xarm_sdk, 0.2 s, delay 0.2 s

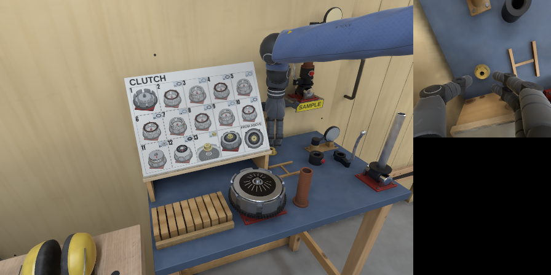R 1055 -294 70, 3 -1 -100, -86 50 -3, 41, tips 0 -33 177, 15 31 178, -15 32 178. Base. Camera 438 233 535, 80 -33 -50, -41 -91 -6
arm.set_servo_cartesian([1054.8, -294.3, 69.7, -178.2, 0.2, -120.1])
arm.set_gripper_position(231)
arm.move_thumb(0.0, -32.6, 177.0)
arm.move_index(15.2, 31.1, 177.8)
arm.move_middle(-15.2, 31.6, 178.0)
base.move(0.0, 0.0, 0.0)

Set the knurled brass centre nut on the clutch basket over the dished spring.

arm.set_servo_cartesian([1055.1, -294.3, 63.8, -178.0, -0.2, -120.0])
arm.move_thumb(0.0, -32.5, 177.1)
arm.move_index(15.2, 30.7, 177.8)
arm.move_middle(-15.2, 31.8, 178.0)
